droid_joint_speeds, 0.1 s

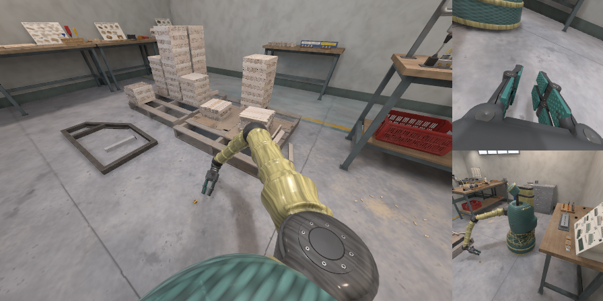R joints 82 41 34 63 1 -79 33, 657 -358 123, -43 78 -45, 88 48 0, 30. Torso joints 149. Base. Camera 114 -57 1007, 57 -51 -64, -66 -75 0

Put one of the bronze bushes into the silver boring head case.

[-0.31, -0.07, 0.22, -0.39, 0.45, -0.17, 0.13, 0.71, 0.000, 0.000, 0.000, 0.00]
